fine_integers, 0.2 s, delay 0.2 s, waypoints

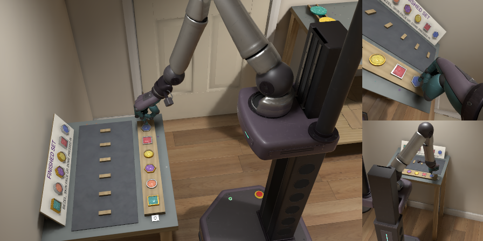R 468 -171 893, 0 0 -100, 100 -5 0, 0, tips 21 44 80, 18 47 124, 6 44 74, -10 40 67, -23 38 60. Base. Camera 486 878 1917, -10 -71 -70, -99 15 -1
46849,-17146,89270,22786,21614,77,0,2070,4399,8021,1759,4721,12436,593,4394,7446,-1032,4037,6660,-2258,3832,5991,0,0,0

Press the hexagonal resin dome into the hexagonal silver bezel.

46865,-17571,88187,22770,21596,60,0,2070,4410,7987,1735,4806,12499,595,4394,7438,-1028,4025,6692,-2252,3856,6033,43,-19,4
